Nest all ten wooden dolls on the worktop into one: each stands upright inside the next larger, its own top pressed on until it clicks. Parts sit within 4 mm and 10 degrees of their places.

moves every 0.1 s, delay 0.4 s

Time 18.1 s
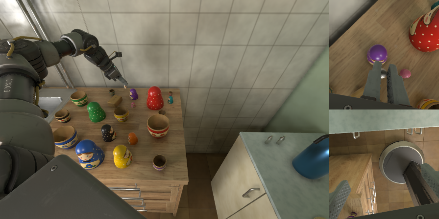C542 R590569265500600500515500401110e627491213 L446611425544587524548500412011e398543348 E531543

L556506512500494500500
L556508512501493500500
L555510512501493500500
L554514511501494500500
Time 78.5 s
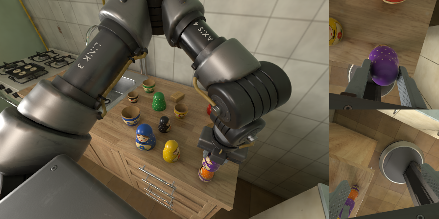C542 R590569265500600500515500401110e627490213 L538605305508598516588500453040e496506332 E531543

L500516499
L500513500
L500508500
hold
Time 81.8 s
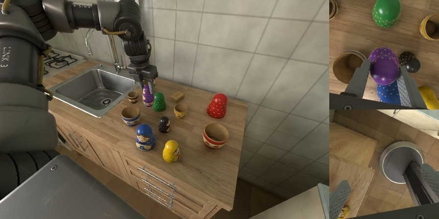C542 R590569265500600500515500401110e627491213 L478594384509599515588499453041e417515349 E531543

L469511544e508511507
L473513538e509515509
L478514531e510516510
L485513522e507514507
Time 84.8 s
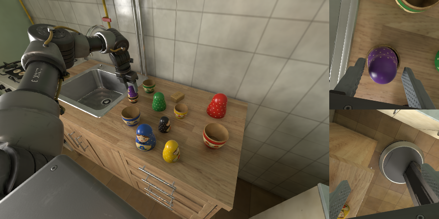C542 R590569265500600500515500401110e627491213 L451620421508598516589501454058e418537356 E531543

L506470494
L513466485
L524472472
L533484461
L539495455499501500500
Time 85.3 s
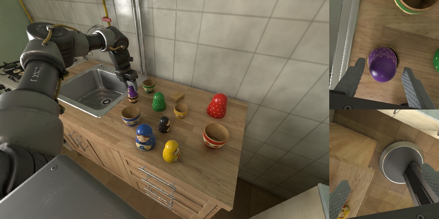C542 R590569265500600500515500401110e627491213 L451617421508598516589501454058e418536356 E531543

L540500455
L540504455e508495501
L541506454e512493502
L541508454e519490503
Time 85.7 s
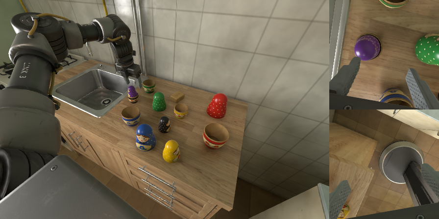C542 R590569265500600500515500401110e627491213 L459607411508598517589501454072e415530354 E531543

L541510453e524490504
L539513454e528494505
L538513457e530498506
L533514462
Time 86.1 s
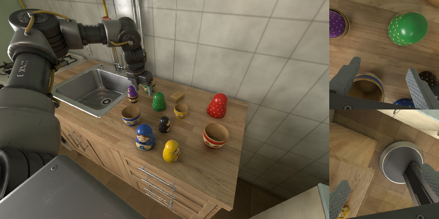C542 R590569265500600500515500401110e627490213 L475607394508598516588501453072e417528354 E531543

L528514468
L520514477
L512512486
L505507494
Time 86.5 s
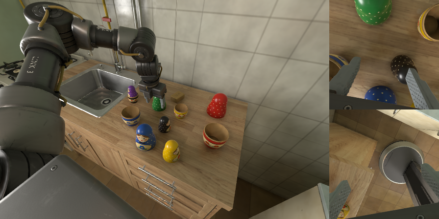C542 R590569265500600500515500401110e627490213 L490611376507598516588501453072e428525356 E531543

L501503498
hold
hold
hold
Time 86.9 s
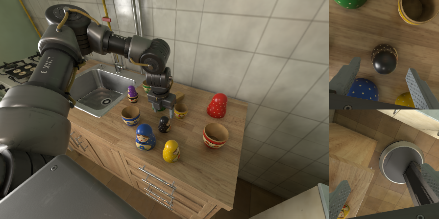C542 R590569265500600500515500401110e627490213 L499617367508598516588501453072e437527358 E531543

L500506501
L500514501
L499523501
L499527500
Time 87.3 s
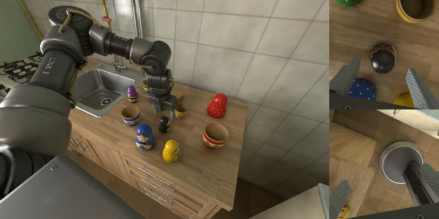C542 R590569265500600500515500401110e627490213 L499617366508598516588501453072e437527358 E531543

L500524500
L500517500500500500460
L500509500500500500460
L500503500500500499460
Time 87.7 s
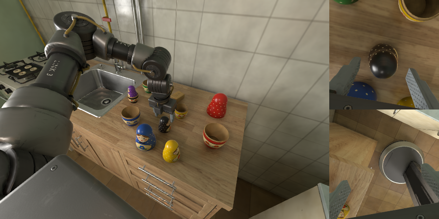C542 R590569265500600500515500401110e627490213 L499624366508598516588501453072e438530359 E531543

L500501499500500499460
L500500499500500500460
L500500500500500500490
L500500500500500500490
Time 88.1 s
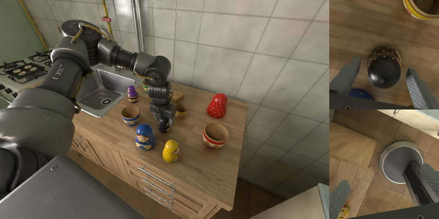C542 R590569265500600500515500401110e627490213 L499630366507599515588501453070e439535360 E531543

L500500500500500500490
hold
hold
hold
L499492501e499491498
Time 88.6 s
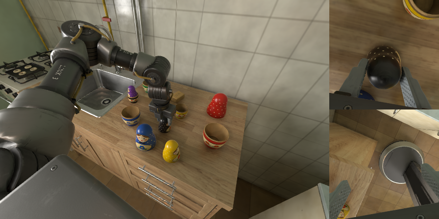C542 R590569265500600500515500401110e627490213 L499630366508598516588500453049e438536360 E531543

L496483504
L489472513
L479468523
L471466533
L466467538
L465469540
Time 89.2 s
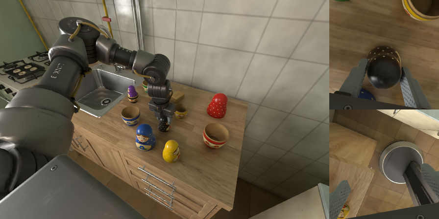C542 R590569265500600500515500401110e627490213 L498627367508598516588500453049e438533359 E531543

L465471540e475488490
L464473541
L464474542
L463477542
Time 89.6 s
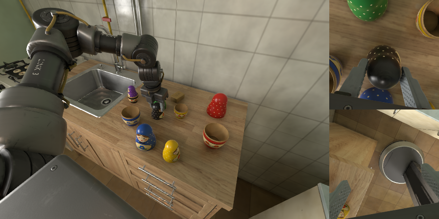C542 R590569265500600500515500401110e627490213 L489614378508598515588500453049e426528356 E531543

L462479543
L462482543
L462485544
L466492540
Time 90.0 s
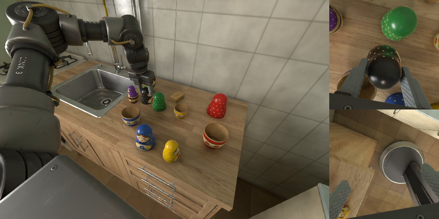C542 R590569265500600500515500401110e627491213 L476605392508599515588500453049e418524353 E531543

L471499533
L481507522
L490511512
L497508505
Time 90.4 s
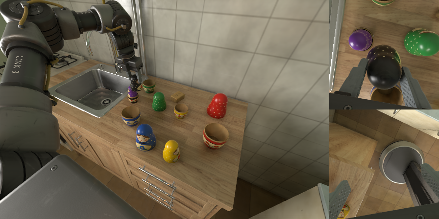C542 R590569265500600500515500401110e627491213 L459596411509599515588499453049e417523352 E531543

L499503501
hold
hold
hold
